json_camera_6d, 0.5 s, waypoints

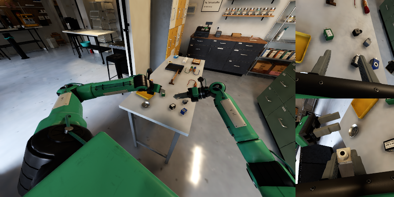R 191 -12 630, -85 15 50, 53 23 82, 27. L 82 -58 693, 58 12 81, 77 24 -59, 58. Camera 1429, 0 -75 -66
{"right": {"position": [0.191, -0.012, 0.630], "rotation": [-0.013, -0.962, 0.273, 0.526, 0.226, 0.820], "gripper": 0.027}, "left": {"position": [0.082, -0.058, 0.693], "rotation": [0.266, -0.963, -0.048, 0.772, 0.242, -0.588], "gripper": 0.058}}

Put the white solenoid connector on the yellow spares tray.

{"right": {"position": [0.186, -0.007, 0.626], "rotation": [0.178, -0.808, 0.562, 0.486, 0.569, 0.663], "gripper": 0.000}, "left": {"position": [0.083, -0.038, 0.625], "rotation": [0.335, -0.928, -0.166, 0.501, 0.324, -0.803], "gripper": 0.063}}
